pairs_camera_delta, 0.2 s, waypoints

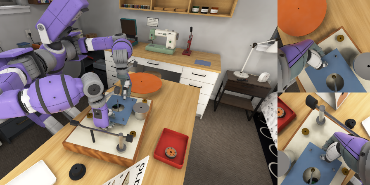R -117 124 648, 22 25 94, -14 96 -22, 6, tips 15 35 124, 21 58 126, 4 55 125, -12 56 122. L -73 29 786, -11 99 -13, -24 -15 -96, 7, tips 15 -37 124, 21 -61 125, 4 -56 126, -13 -57 122. Base. Camera 1423, 3 -83 -56

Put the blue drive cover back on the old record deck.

R: position x=+0 y=+0 z=+1 rotation rx=-0.3 ry=-0.1 rz=+0.1 grip=-6 thumb thumb_x=+0 thumb_y=+3 thumb_z=+0 index index_x=+0 index_y=-3 index_z=+0 ring ring_x=+0 ring_y=-1 ring_z=-1 | L: position x=+0 y=+0 z=+0 rotation rx=+0.6 ry=-0.1 rz=+0.2 grip=-7 thumb thumb_x=+0 thumb_y=-2 thumb_z=-1 index index_x=+0 index_y=+2 index_z=+0 middle middle_x=+0 middle_y=+2 middle_z=-1 ring ring_x=+0 ring_y=+1 ring_z=+0 | base forward=+0 left=+0 turn_left=+0.0
